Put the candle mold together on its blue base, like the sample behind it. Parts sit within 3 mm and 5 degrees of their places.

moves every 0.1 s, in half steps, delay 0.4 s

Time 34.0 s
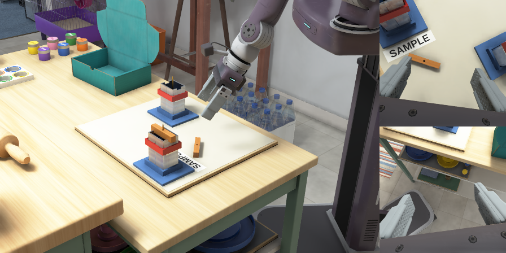C529 R542615675466573441408487537094e578507694 L506650543443582499496498600094e572545562

L497524494e485526480
L500508500e495510495
Le498500500
hold
hold
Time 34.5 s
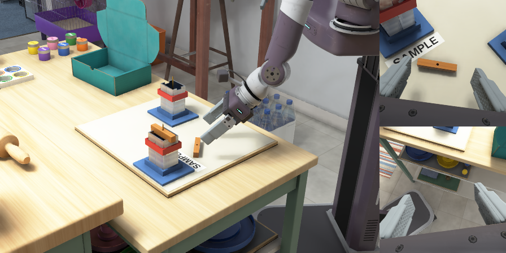C529 R542615675466573441408487537094e577507695 L506660537430571506508499600094e570557552

hold
hold
L498498500
hold
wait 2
L484518498
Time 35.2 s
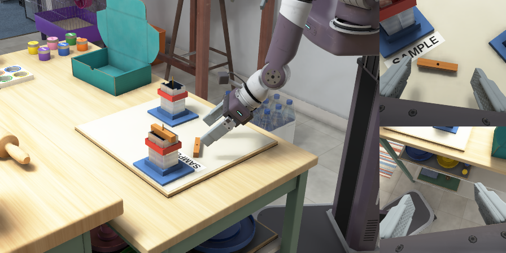C529 R542615675466573441408487537094e577507695 L506660537430571505507499600094e569557552

L467538494e460534485
Re498500500 L467548494498498500500e457540484
L477544497
L490526499
L500508500
hold
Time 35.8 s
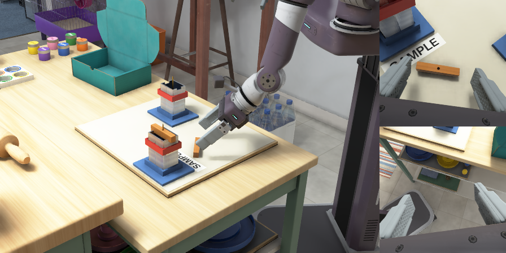C529 R542615675465573441408487537094e577507695 L501665537430571505507499600094e563562550

hold
L500498500500500500460
L500498500500500500460
L500498500500500500460
L502498500500500500490
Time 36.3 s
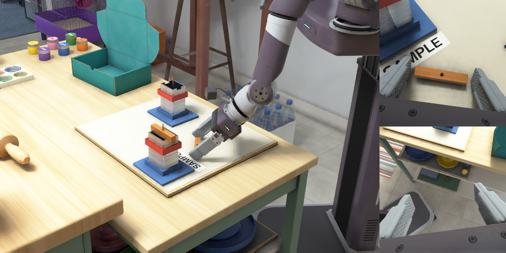C529 R542615675466573441408487537094e577507695 L499670536429571504506500600094e562566549

L502496502500500500490
L501484506499498496490
L498470512499494490500
L495460521500488482500
L494456529501482476500
L491452540502478473500
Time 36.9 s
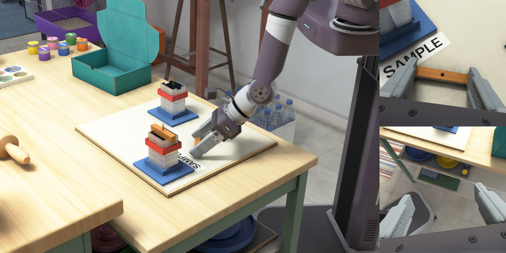C529 R542615675466573441408487537094e577507695 L499670536430571504506500600077e562564550

L490450548502476473500
L485444556503472479500
L483440565502470486500
L477438572501468494500
Re498500500 L476438574500466502500e545500565
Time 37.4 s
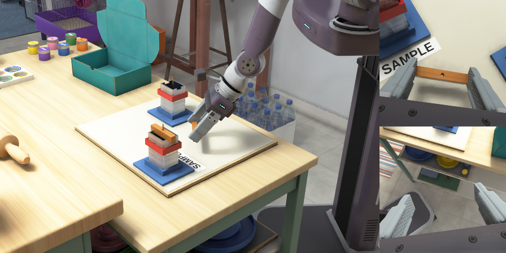C529 R542615675466573441408487537094e577507695 L497659544444582495491500600077e560549562

Re496500503 L474442574497466508500e530498557
L471446569492468515500e513494551
Re498500500 L470452565491470519500e504498548
Re498500500 L472458564491472519500e498504547
Re496500503 L472470564489474520500e486512548
